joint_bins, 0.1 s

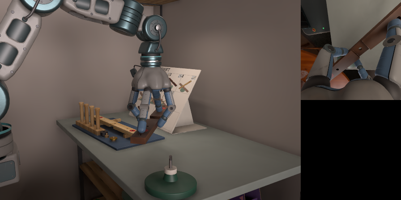R joints 87 -73 23 88 0 69 39, 472 -269 148, 0 0 -100, 59 -81 0, 29, tips 0 -23 156, 120 0 141, 0 24 157, -121 0 141. Torso joints 542. Camera -59 -867 353, 65 74 -17, 75 -66 -1

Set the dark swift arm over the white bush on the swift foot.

133 136 127 129 128 127 131 22 128 128 128 128 128 128 128 128 128 128 128 128 128
